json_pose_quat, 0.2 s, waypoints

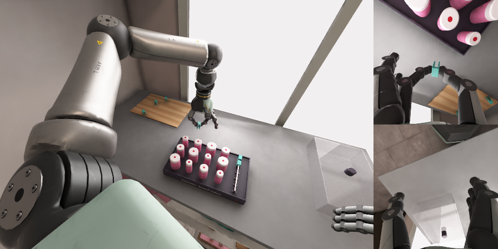R 453 -253 149, 0 0 -100, 0 100 0, 126, tips 0 -75 145, 23 74 147, 0 74 147, -23 74 147. L 537 334 116, -5 2 -100, -71 70 5, 8, tips 0 13 145, 23 -78 145, 0 -12 146, -23 -78 145. Base. Head 40 44. Camera 118 54 589, 55 47 -69, 65 -76 0
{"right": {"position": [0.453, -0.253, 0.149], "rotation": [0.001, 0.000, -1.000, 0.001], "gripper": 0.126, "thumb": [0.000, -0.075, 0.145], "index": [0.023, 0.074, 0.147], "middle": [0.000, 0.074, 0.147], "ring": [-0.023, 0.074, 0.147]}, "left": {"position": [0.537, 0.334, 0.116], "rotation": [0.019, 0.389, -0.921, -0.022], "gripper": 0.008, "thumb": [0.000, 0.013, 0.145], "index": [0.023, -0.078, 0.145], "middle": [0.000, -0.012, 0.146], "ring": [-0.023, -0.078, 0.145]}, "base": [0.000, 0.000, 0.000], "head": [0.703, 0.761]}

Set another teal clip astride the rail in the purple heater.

{"right": {"rotation": [0.001, 0.000, -1.000, 0.000]}, "left": {"position": [0.531, 0.283, 0.126], "rotation": [0.039, 0.339, -0.939, -0.030], "gripper": 0.000, "thumb": [0.000, -0.001, 0.139], "index": [0.023, -0.077, 0.145], "middle": [0.000, 0.009, 0.136], "ring": [-0.023, -0.079, 0.145]}}
